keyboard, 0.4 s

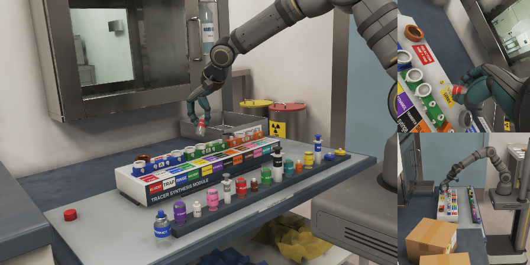R -8 214 968, 10 99 8, -77 2 64, 20, tips 13 21 105, 20 53 105, 5 53 106. Base. Camera 1145, -2 25 97, 100 7 0

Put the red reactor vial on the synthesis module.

> a52 s33 i8 q7 l6 x15
